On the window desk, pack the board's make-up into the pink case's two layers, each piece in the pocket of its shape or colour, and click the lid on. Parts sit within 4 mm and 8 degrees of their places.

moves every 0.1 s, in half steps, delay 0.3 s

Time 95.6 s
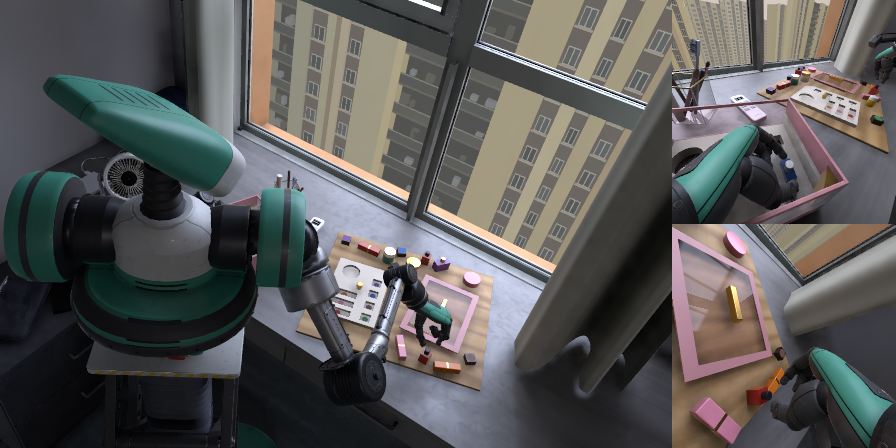C542 R597791467506593463599500517014t515527624i515569626m506543575r490541566l479539560e539736402 L479801538535574443416497445023t515478624i515427626m506455565r490458557l478459553e398733491

Lm500501505r499500503l501502503
Lm500500502r500500502l501502503
Lm500500502r500500502l501501503
Li500501500r500500502l500500502
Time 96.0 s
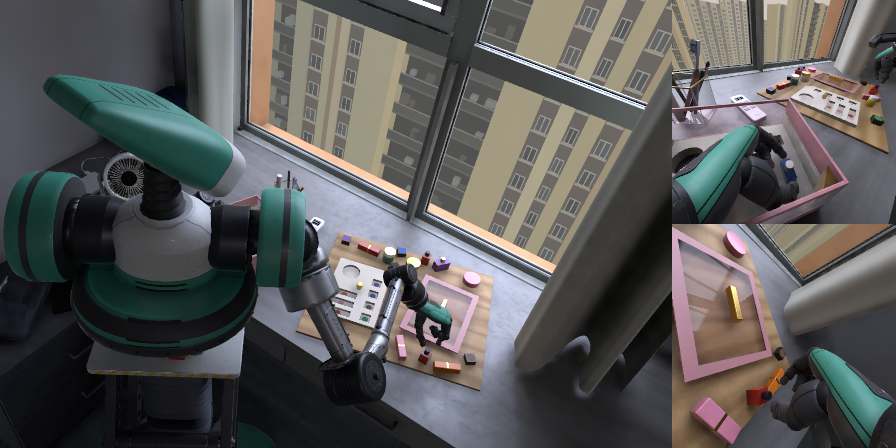C542 R597791467506593463599500517014t515527624i515569626m506543575r490541566l479539560e539736402 L479801538535575443416497445024t515479624i515426626m506456572r490458562l478460557e398733491

L500490500
L500470500r500501501
L498442500e453490510
L498416500r500501501e441480515
L490398499500498500500
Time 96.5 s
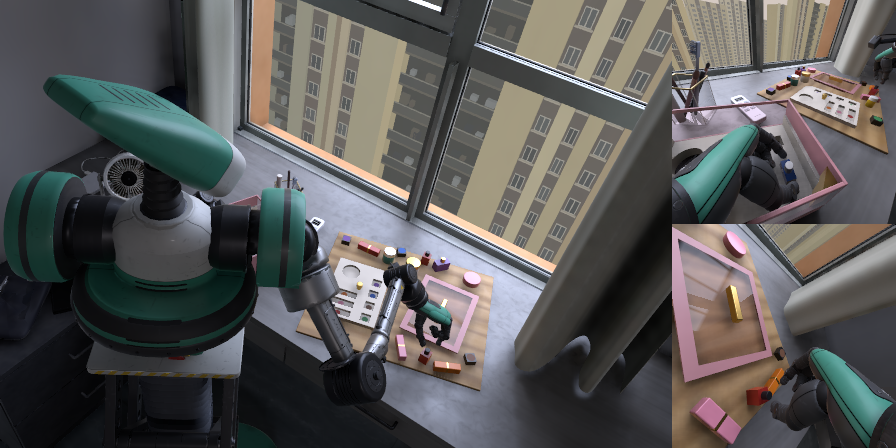C542 R597791467506593463599500517014t515527624i515569626m506543575r490541566l479539560e539736402 L479799538535575443416497445023t515479624i515427626m507456574r490459565l478461560e396733491

L478390498502494502500
L460390499506488504500
L444394500508484505500
L430402501510480507500e394454494
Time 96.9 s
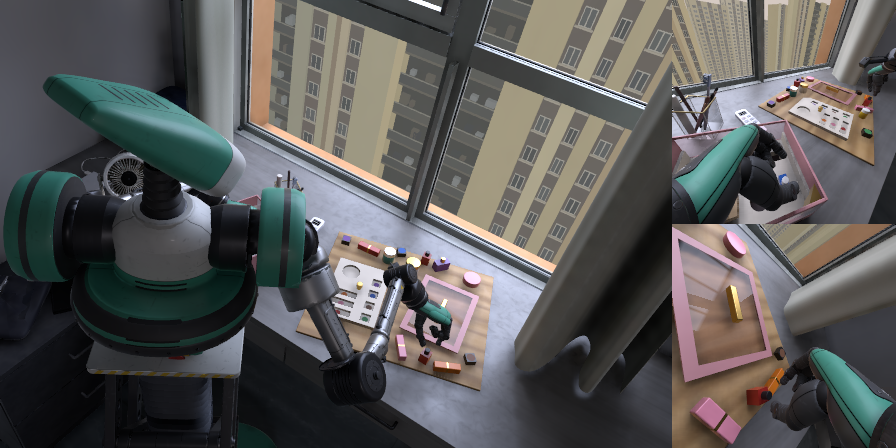C542 R597791467506593463599500517014t515527624i515569626m506543575r490541566l479539560e539736402 L477780538535576445418497443023t515479624i515427626m507456574r490460566l478461560e382728493

L420410502509476509500
L412418501511472511500
L406424501511470513500
L402430500511470515500
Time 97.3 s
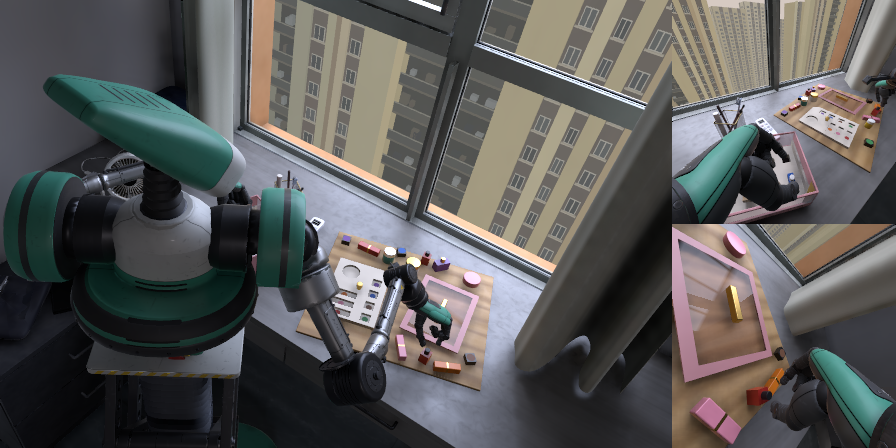C542 R597791467506593463599500517014t515527624i515569626m506543575r490541566l479539560e539737402 L464761539538581456427498432023t515479624i515427626m507456574r490460566l478461560e361719492

L400436502511470515500
L397440504511468517500
L395444504511466519500
L395448504509466519500e442448447
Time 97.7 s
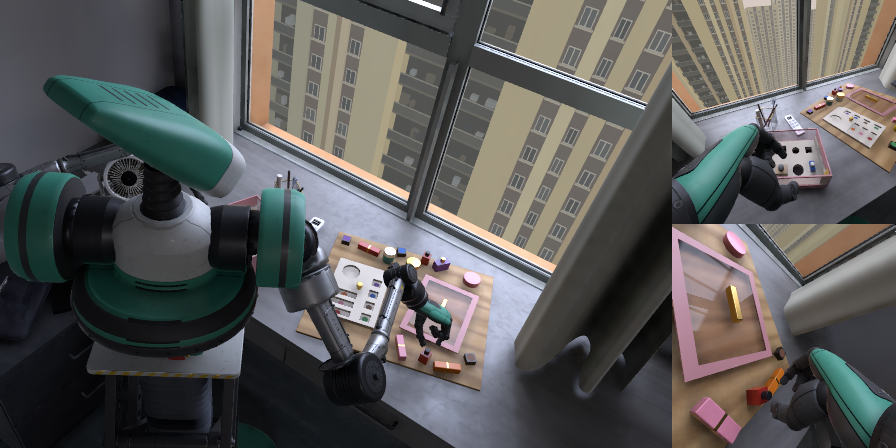C542 R597791467506593463599500517014t515527624i515569626m506543575r490541566l479539560e539737402 L444747540538588472444498417023t515479624i515427626m507456574r490460566l478461560e343710484

L395452504509466519500
L393456506506466521500
L393460506506466523500
L395462506504466522500
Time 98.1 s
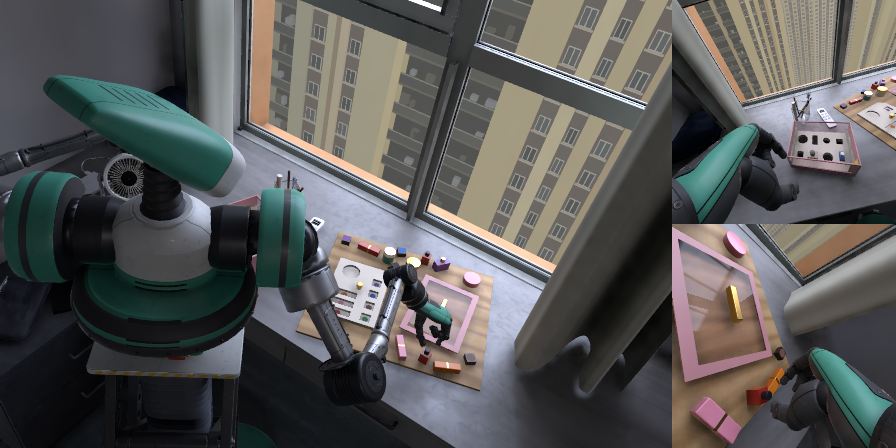C542 R597791467506593463599500517014t515527624i515569626m506543575r490541566l479539560e539736402 L423736541532594487465499406023t515479624i515427626m507456574r490460566l478461560e331700473

L395466506502466522500
L395470508502466522500
L393474508500466522500
L397480508500466522500
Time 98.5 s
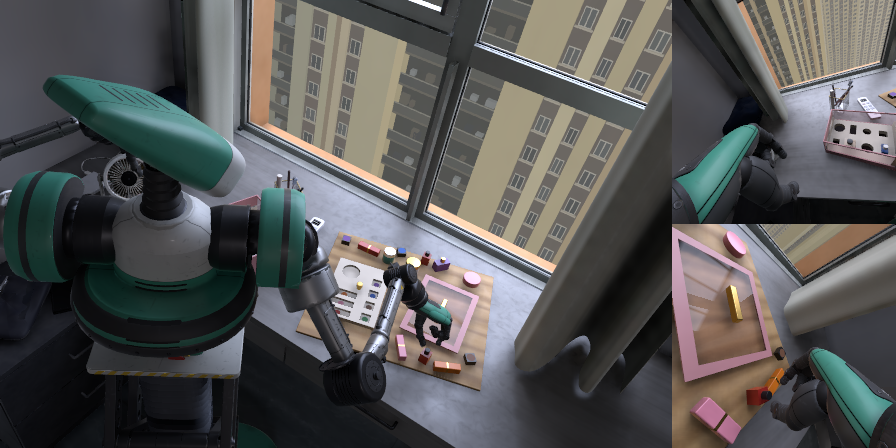C542 R597791467506593463599500517014t515527624i515569626m506543575r490541566l479539560e539736402 L402728542521598497489499401023t515479624i515427626m507456574r490460566l478461560e325693463

L403486509498468522500
L419500508499474518500
L441512505497482512500
L466516503497490508500
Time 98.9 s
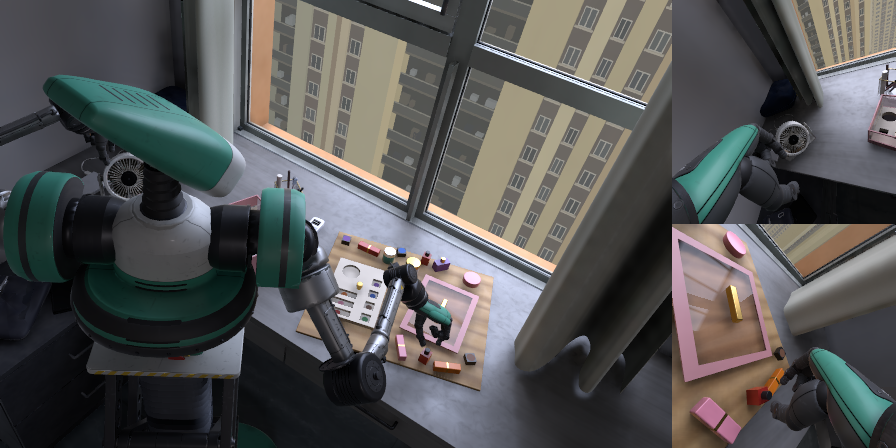C542 R597791467506593463599500517014t515527624i515569626m506543575r490541566l479539560e539736402 L381724543506600501512500401023t515479624i515427626m507456574r490460566l478461560e322690457

L486510501
L496502500500498502500
L500500500
hold
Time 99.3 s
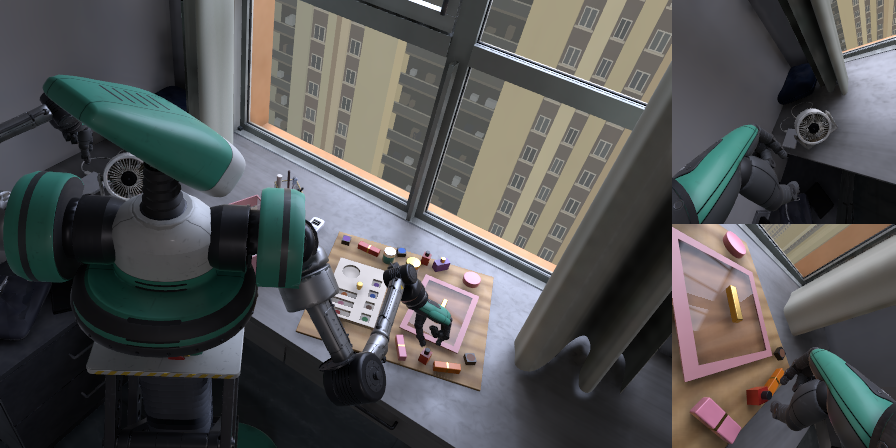C542 R597791467506593463599500517014t515527624i515569626m506543575r490541566l479539560e539736402 L372726544501600500521500402023t515479624i515427626m507456574r490460566l478461560e322690455

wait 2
R498514498
R496528494500498498500
R496536494
R498532498
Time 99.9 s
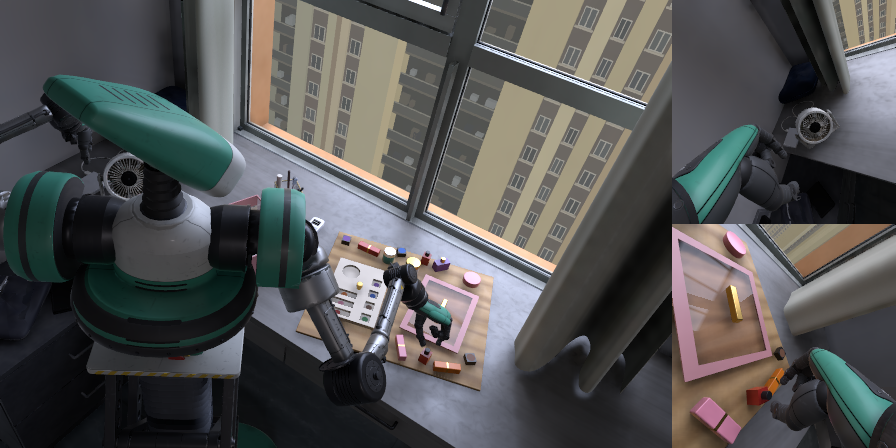C542 R597791467506593463599500517014t515527624i515569626m506543575r490541566l479539560e539737402 L372726544500600500521500402023t515479624i515427626m507456574r490460566l478461560e322690455

R500520500
hold
hold
hold
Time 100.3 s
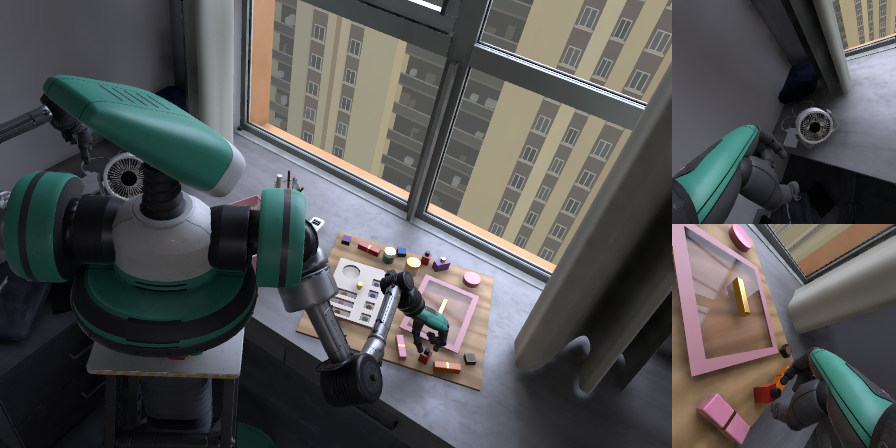C542 R596798467507593463598500517014t515527624i515569626m506543575r490541566l479539560e538738402 L372726544500600500521500402023t515479624i515427626m507456574r490460566l478461560e322690455

Rt500504500i500495500
hold
Rt500504500i500495500
Rt500504500i500495500
Ri501495500
Rt500504500i501495500
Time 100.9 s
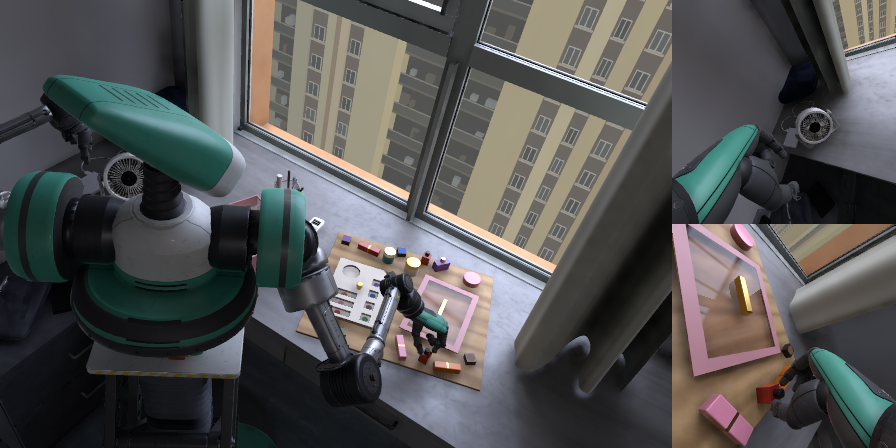C542 R597798467507593463598499517009t515530624i515565626m506543575r490541566l479539560e537738402 L372726544500600500521500402023t515479624i515427626m507456574r490460566l478461560e322690455

Rt500504500i501494500
Rt500501500i500497499
Rt500505498i501492497m500500497r500500498l500500498
Rr500500497
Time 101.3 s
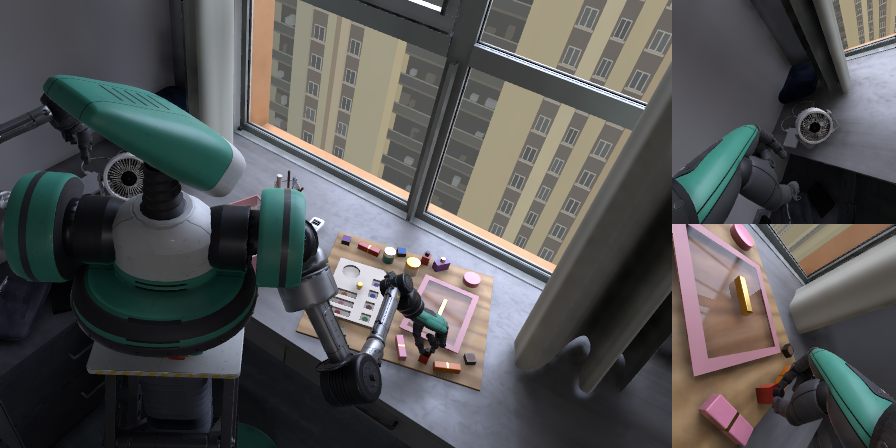C542 R597798467507593463598499517003t515533625i516560627m506543575r490541566l479539560e537738402 L372726544500600500521500402023t515479624i515427626m507456574r490460566l478461560e322690455

Rt501509498i501492498m500500497l501500497
Rt501509498m500500497r500500497
Ri501492498m500500497r500500497l501501497
Rm500500497
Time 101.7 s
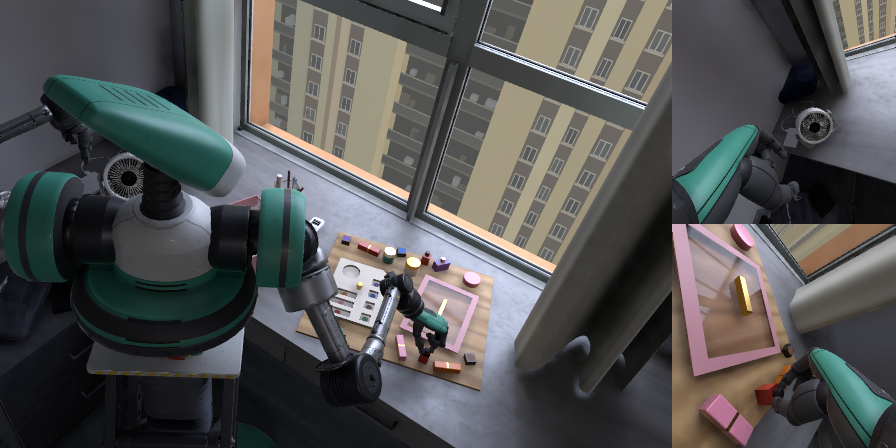C542 R597798467507593463598500517003t515533624i516558626m506544572r490541564l479539558e537738402 L372726544500600500521500402023t515479624i515427626m507456574r490460566l478461560e322690455

Rm500500497r499500497l500500498
Rm500500497l500501498
hold
Rm500501498r500501498l500501499
